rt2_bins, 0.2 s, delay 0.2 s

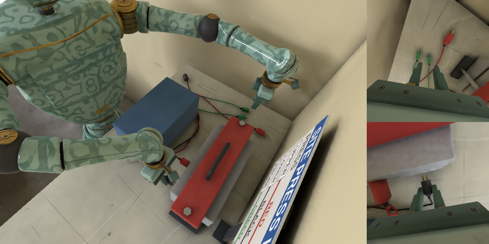R 565 11 52, 25 7 -96, 24 -97 -1, 22. L 583 457 117, -8 -2 -100, 42 -91 -1, 28. Base. Camera 747 -110 742, -38 39 -84, 67 74 3

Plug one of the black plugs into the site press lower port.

0 129 126 128 129 129 127 254 128 128 128 128 128 128 189 128 128 128
